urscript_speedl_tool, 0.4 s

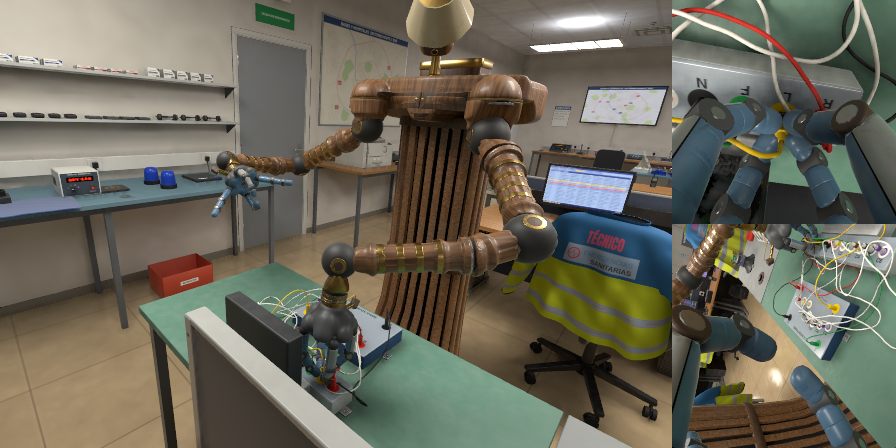R -267 307 1194, 57 35 -74, 7 88 48, 24, tips 0 -22 163, 146 0 157, 0 22 163, -143 0 160. L -2 590 685, -9 99 -8, 98 11 19, 5, tips 0 13 176, 15 -1 175, 2 -12 176, -10 3 175. Base. Camera 661, 2 30 95, 100 -5 0

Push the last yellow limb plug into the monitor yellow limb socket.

speedl(in_tool([0.001, 0.000, 0.000, 0.00, 0.00, 0.00]), a=5) # right
rq_move(224) # right
set_thumb([0.000, 0.000, 0.000]) # right
set_index([0.000, 0.000, 0.000]) # right
set_middle([0.000, 0.000, 0.000]) # right
set_ring([0.000, 0.000, 0.000]) # right
speedl(in_tool([-0.002, -0.001, -0.009, 0.00, 0.00, 0.00]), a=5) # left
rq_move(223) # left
set_thumb([0.000, 0.073, 0.038]) # left
set_index([0.084, 0.000, 0.055]) # left
set_middle([-0.001, -0.097, 0.059]) # left
set_ring([-0.100, -0.002, 0.057]) # left
set_base([0.000, 0.000, 0.000])
